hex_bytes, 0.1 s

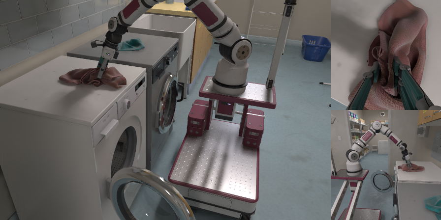R -296 535 1241, -39 92 -5, -16 -2 99, 27. Camera 1435, 2 51 86, 100 -4 0

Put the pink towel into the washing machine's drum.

81F7CC71F800800800DA1
